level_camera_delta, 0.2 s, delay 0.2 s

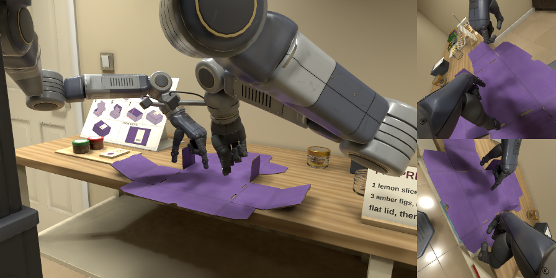R 47 245 666, 18 94 -28, 4 28 96, 11, tips 18 28 107, 18 65 107, 6 43 74, -10 40 66, -22 39 59. L -48 276 868, 0 100 0, -89 0 45, 61, tips 15 5 124, 15 -99 125, 6 -43 74, -10 -40 66, -21 -39 60. Base. Camera 329, 0 23 97, 100 -2 0

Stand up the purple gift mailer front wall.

R458512507522523500499t500500500i500500500m500500500r499500500l500500500 L501506502500500500499t500500500i500500500m500500500r500500499l500500500 B500500500
